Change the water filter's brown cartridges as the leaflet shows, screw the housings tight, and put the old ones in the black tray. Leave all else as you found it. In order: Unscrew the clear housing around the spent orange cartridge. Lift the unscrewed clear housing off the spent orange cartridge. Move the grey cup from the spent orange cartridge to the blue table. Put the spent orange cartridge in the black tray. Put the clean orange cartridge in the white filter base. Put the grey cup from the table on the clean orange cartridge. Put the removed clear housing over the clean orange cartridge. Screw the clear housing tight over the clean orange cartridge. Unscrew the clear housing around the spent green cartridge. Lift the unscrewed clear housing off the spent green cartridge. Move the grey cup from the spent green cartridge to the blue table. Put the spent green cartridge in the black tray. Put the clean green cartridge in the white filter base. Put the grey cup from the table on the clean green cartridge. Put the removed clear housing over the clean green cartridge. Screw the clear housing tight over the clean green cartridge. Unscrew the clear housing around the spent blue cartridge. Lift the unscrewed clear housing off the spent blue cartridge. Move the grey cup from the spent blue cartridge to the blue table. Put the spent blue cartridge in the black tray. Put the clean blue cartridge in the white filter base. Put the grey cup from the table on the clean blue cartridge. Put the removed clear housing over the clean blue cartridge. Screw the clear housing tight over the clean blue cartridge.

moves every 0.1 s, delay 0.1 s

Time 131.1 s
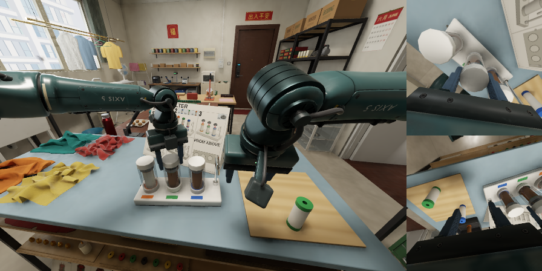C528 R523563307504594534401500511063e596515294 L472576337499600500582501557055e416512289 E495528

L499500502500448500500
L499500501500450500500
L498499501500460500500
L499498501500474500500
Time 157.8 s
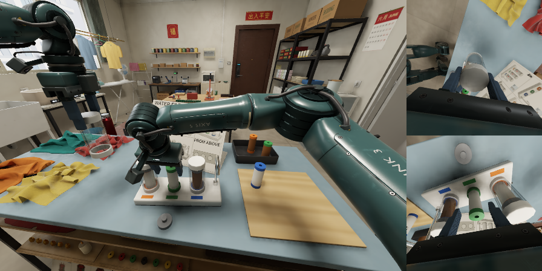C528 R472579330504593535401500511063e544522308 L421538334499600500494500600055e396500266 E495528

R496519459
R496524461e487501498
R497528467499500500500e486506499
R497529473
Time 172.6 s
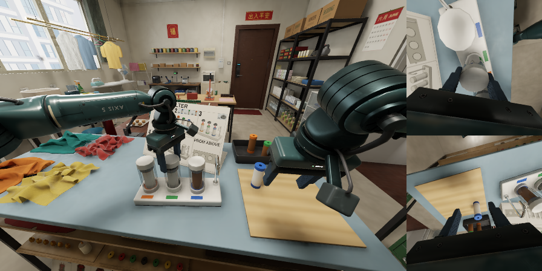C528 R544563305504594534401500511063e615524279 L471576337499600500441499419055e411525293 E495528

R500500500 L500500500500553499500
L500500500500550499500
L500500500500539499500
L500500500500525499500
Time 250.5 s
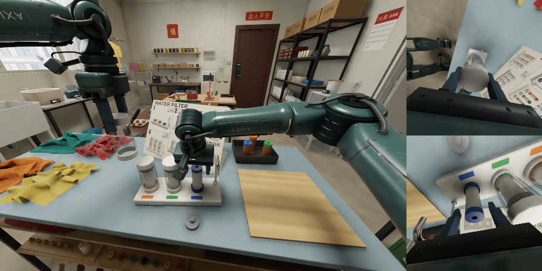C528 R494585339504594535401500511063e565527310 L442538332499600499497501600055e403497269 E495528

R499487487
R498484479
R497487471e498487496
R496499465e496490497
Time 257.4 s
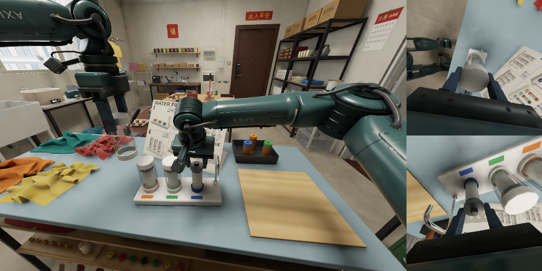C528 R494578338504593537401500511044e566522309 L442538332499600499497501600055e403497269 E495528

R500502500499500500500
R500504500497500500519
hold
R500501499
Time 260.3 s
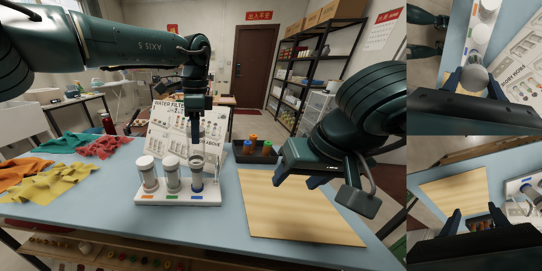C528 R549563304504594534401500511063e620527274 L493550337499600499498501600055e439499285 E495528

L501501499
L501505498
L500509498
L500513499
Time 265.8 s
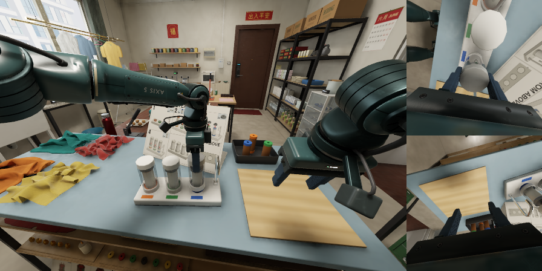C528 R549562304504594534401500511063e619527274 L493574337499600499497501600055e436506290 E495528

L500502500
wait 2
L500499500
L500496500
hold
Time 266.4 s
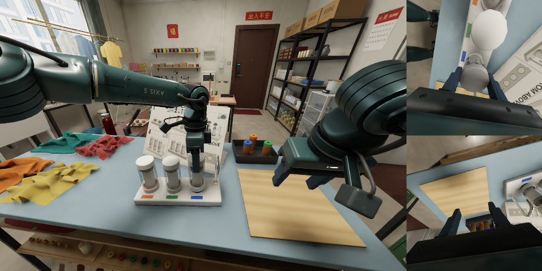C528 R549562304504594534401500511063e619527274 L493575337499600499497501600055e436506290 E495528

L500499500
L500502500
L500503500
L500503500
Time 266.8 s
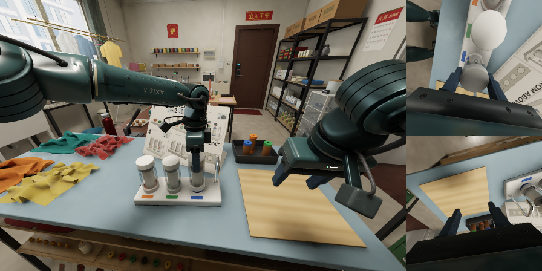C528 R549562304504594534401500511063e619527274 L493574337499600499497501600055e436506290 E495528

L500502500
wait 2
L500499500
L500496500
hold
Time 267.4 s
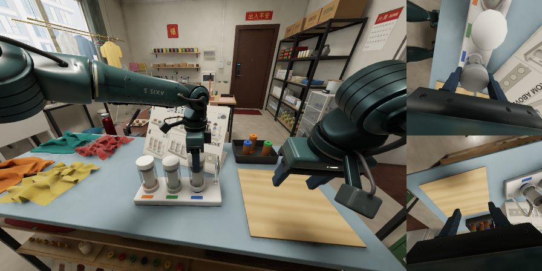C528 R549562304504594534401500511063e619527274 L493575337499600500497500600055e436506290 E495528

L500499500
L500502500
L500503500
L500503500
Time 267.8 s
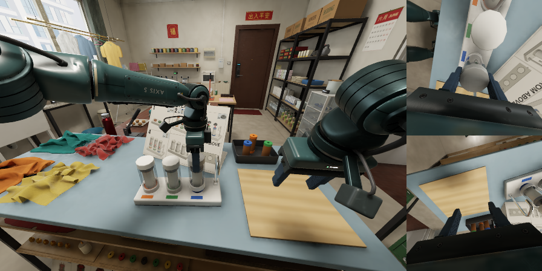C528 R549562304504594534401500511063e619527274 L493575337499600499497501600055e436506290 E495528

hold
L500502500
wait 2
L500499500
L500496500
hold
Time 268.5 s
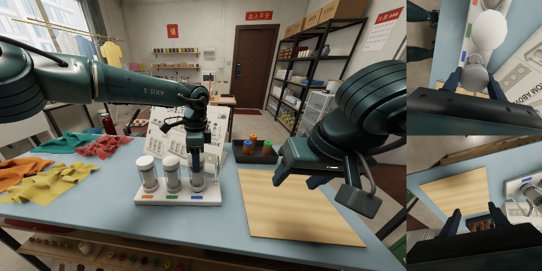C528 R549563304504594534401500511063e619527274 L493575337499600499497501600055e436506290 E495528

L500499500
L500502500
L500503500
L500503500
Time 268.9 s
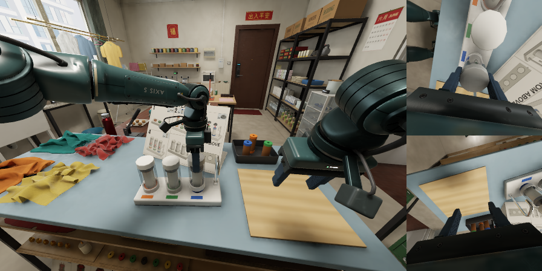C528 R549562304504594534401500511063e619527274 L493575337499600499497501600055e436506290 E495528

hold
L500502500
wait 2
L500499500
L500496500
hold
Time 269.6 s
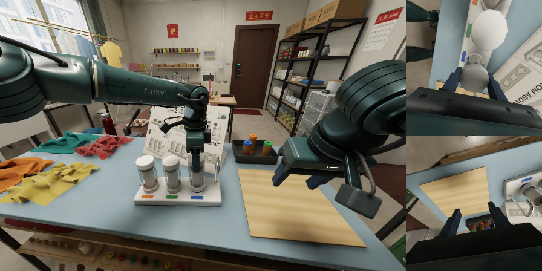C528 R549563304504594534401500511063e619527274 L493575337499600499497501600055e436506290 E495528

L500499500
L500502500
L500503500
L500503500
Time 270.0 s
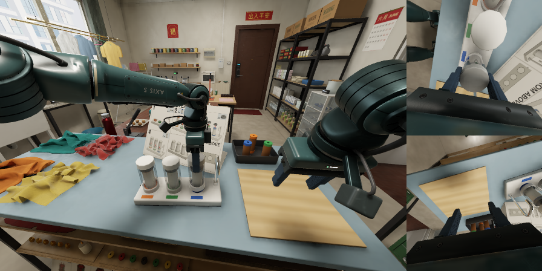C528 R549562304504594534401500511063e619527274 L493575337499600499497501600055e436506290 E495528

L500502500
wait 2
L500499500
L500497500
hold
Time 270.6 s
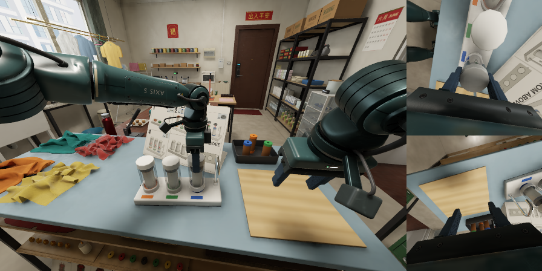C528 R549562304504594534401500511063e619527274 L493575337499600499497501600055e436506290 E495528

hold
L500501500
L500503500
L500503500
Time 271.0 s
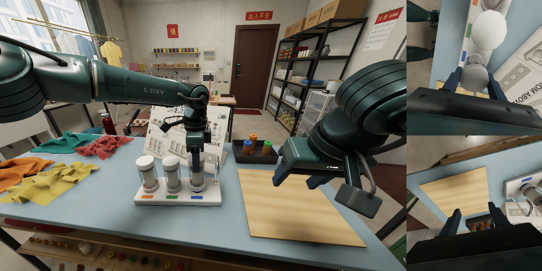C528 R549562304504594534401500511063e619527274 L493574337499600499497500600055e436506290 E495528

L500502500
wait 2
L500499501
L500497501
L500497501
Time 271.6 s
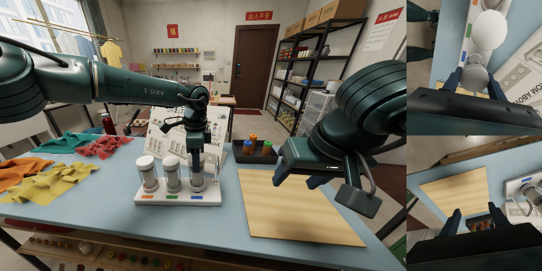C528 R549562304504594534401500511063e619527274 L493575337499600500497500600055e436506290 E495528

L500499500
L500501500
L500503500
L500503500
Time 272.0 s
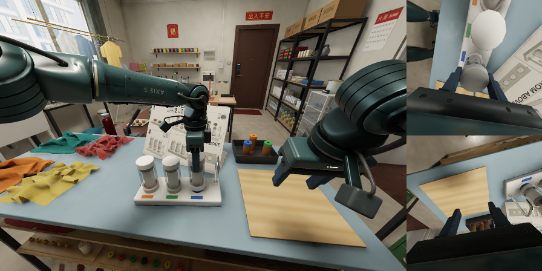C528 R549562304504594534401500511063e619527274 L493574337499600499497501600055e436506290 E495528

L500502500
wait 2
L500499500
L501496500
hold
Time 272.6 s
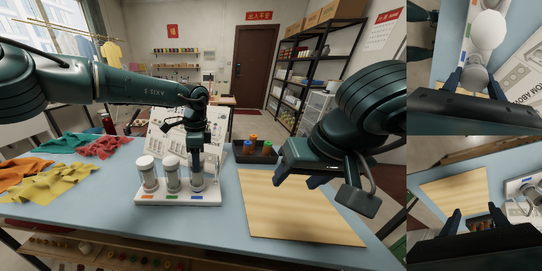C528 R549562304504594534401500511063e619527274 L493575337499600499497501600055e436507290 E495528

L500499499
L500502500
L500503500
L500503500
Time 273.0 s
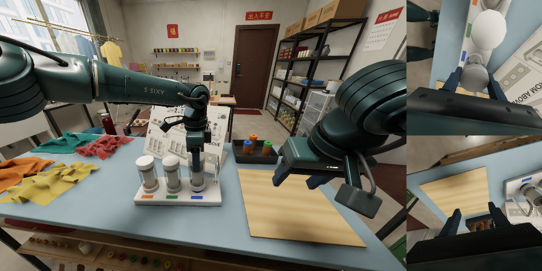C528 R549562304504594534401500511063e619527274 L493574337499600500497500600055e436506290 E495528

L500502500
hold
hold
hold
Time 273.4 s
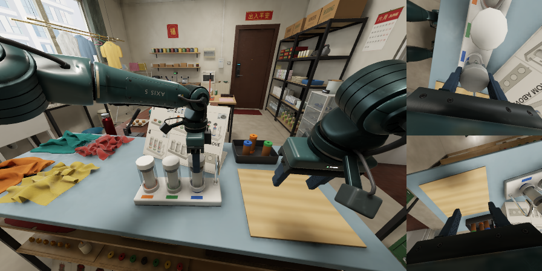C528 R549562304504594534401500511063e619527274 L493575337499600499497500600055e436507290 E495528

L500501500
L500502500500502500500
L500502499500512500500
L499501500500524500500
L499501500500538500500e497506504
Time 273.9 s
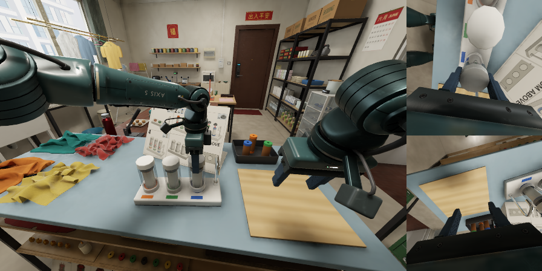C528 R549562304504594534401500511063e619527274 L493576337499600500510500599055e436507291 E495528

L500501500500548500500
L500501500500552500500
L500501500500552500500
L500501500500552500500
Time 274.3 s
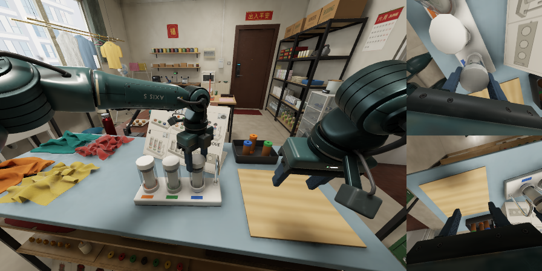C528 R549563304504594534401500511063e619527274 L493576337499600500573501568055e433511293 E495528

L500501500500552499500
L500501500500552499500
L500501500500552499500
L500501500500552499500
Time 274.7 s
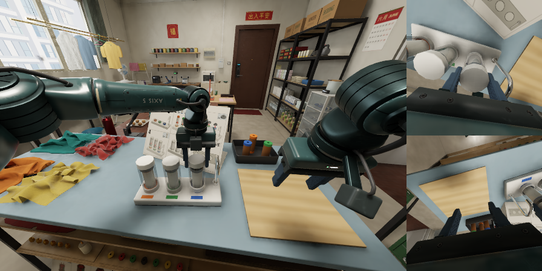C528 R549563304504594534401500511063e619527274 L493576337499600500600501496055e431516295 E495528

L500501500500553499500e496507503
L500501501500552499500
L500500501500552499500
L500500501500552499500
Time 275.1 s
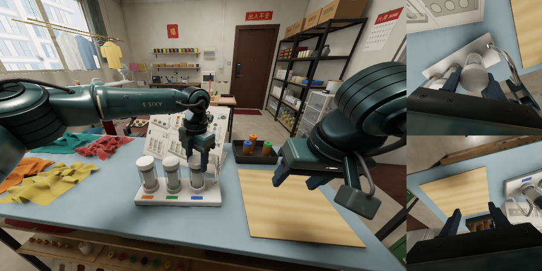C528 R549563304504594534401500511063e619527274 L493577337498600500567501425055e430520296 E495528

L500500501500552499500
L500500501500551499500
L500500501499552499500
L500500501499553499500
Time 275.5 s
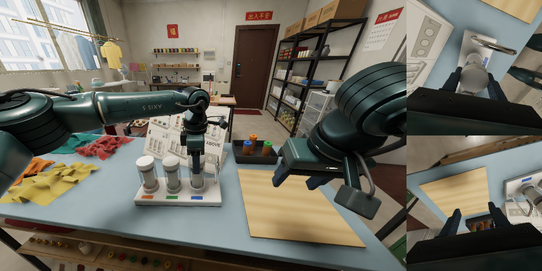C528 R549563304504594534401500511063e619527274 L493577337498600500493500400055e429524298 E495528

L500500501499552499500
L500500501499552499500e499505501
L500500501499552499500
L500500501499552499500
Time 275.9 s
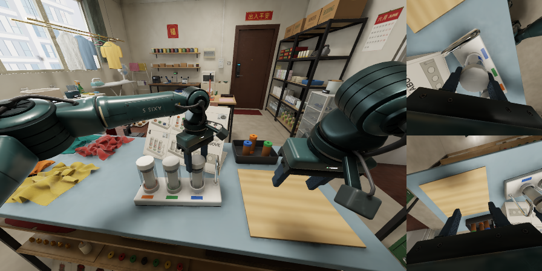C528 R549563304504594534401500511063e619527274 L493577337499600500424499436055e428527299 E495528

L500500501499549500500
L500500501499539500500
L500500501499526500500
L500500501499513500500
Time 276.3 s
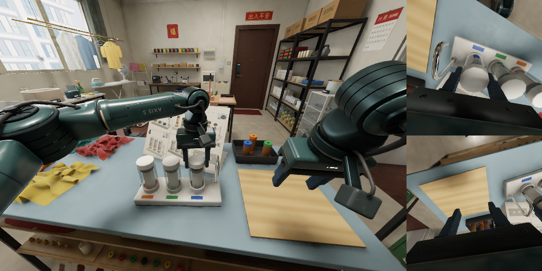C528 R549563304504594534401500511063e619527274 L493577337499600500400499495055e428529299 E495528

hold
hold
L500500501499499500514
L500500501499499500512
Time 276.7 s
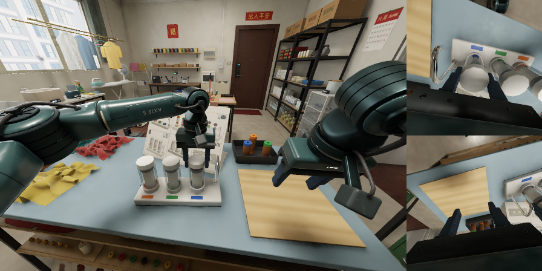C528 R549563304504594534401500511063e619527274 L493577337499600500400499503055e428530299 E495528

hold
hold
L500500499500498500500
L500500499500485500500
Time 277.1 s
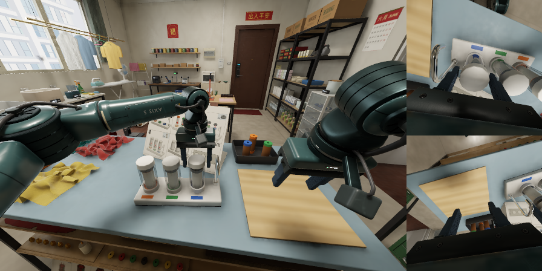C528 R549563304504594534401500511063e619527274 L493577337499600499400499501067e428530299 E495528

L500500500500470500500
L500500500500459500500
L500500500500452500500e500492498
L500500499500450500500
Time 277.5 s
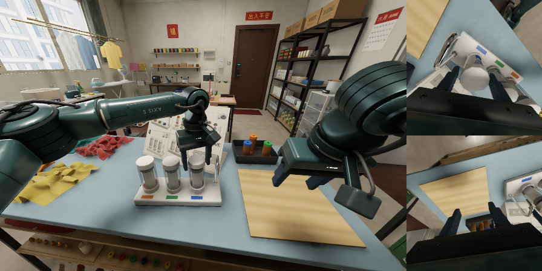C528 R549563304504594534401500511063e619527274 L493577337499600500411499454067e428529299 E495528

L500500499500449500500
L500500500499449500500
L500500500499449500500
L500500500500449500500e501490497
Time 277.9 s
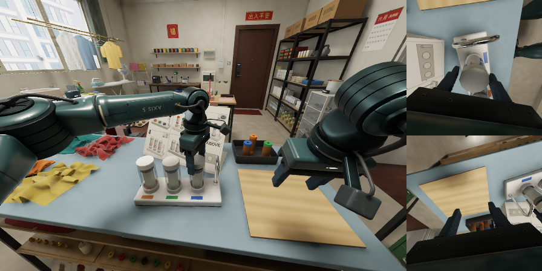C528 R549563304504594534401500511063e619527274 L493577337499600499468499405067e428526298 E495528

L501500499500448500500
L500500499500448500500
L500500500500450500500
L500500500500450500500
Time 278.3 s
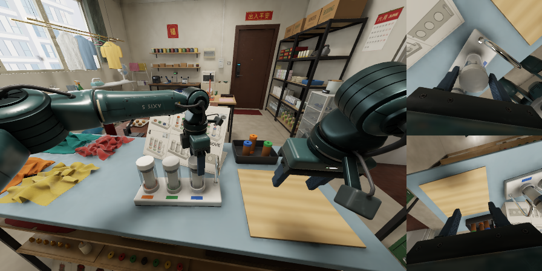C528 R549563304504594534401500511063e619527274 L493577337499600500545500411067e429522297 E495528

L500500500500449501500
L500500500499449501500e504490496
L500500500499450500500
L500500500500450500500
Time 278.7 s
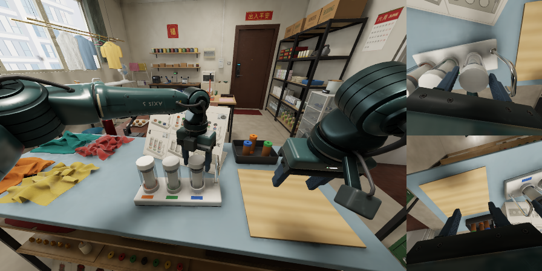C528 R549563304504594534401500511063e619527274 L493577337499600499595501468067e430519296 E495528

L500500500500449500500
L500500500500449500500
L500500500500449501500e506488495
L500500500500449501500
